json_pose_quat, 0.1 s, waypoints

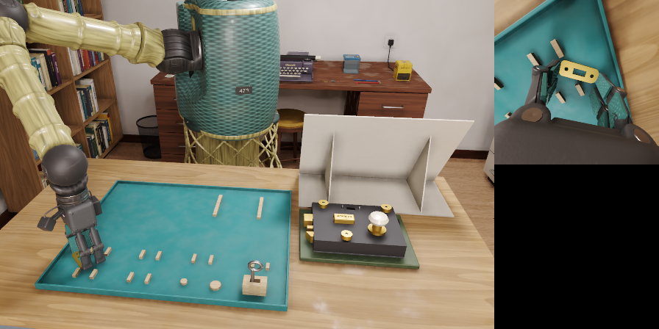R 702 -500 22, 0 0 -100, -89 -45 0, 62. Base. Camera 1492 -305 641, -85 21 -48, 24 97 0
{"arm": {"position": [0.702, -0.500, 0.022], "rotation": [0.001, 0.852, -0.523, 0.000], "gripper": 0.062}, "base": [0.000, 0.000, 0.000]}

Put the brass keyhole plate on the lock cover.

{"arm": {"position": [0.701, -0.499, 0.019], "rotation": [0.003, 0.852, -0.524, -0.003], "gripper": 0.047}, "base": [0.001, 0.000, 0.000]}
